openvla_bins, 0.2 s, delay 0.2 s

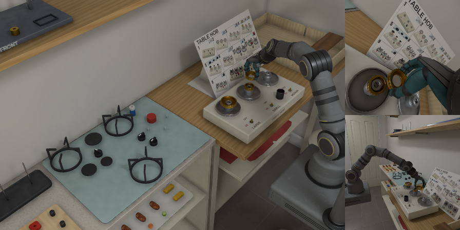R 359 -186 1724, 2 75 66, -49 -57 66, 50, tips 13 6 105, 18 69 105, 3 69 105. Base. Camera 1159, -3 -75 -66

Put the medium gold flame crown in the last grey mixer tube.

153 113 144 129 141 139 113 128 128 128 128 128 128 128 128 128 128 128 128
